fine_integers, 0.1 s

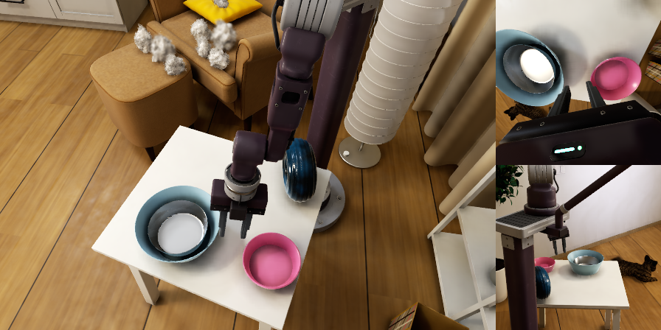R 501 213 119, 19 4 -98, -79 60 -13, 37. Camera 668 513 818, -35 -49 -80, -81 58 -1
50066,21317,11912,-13174,26366,-753,3707

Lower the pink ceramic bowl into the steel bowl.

48007,24611,11740,-14482,25130,952,6627
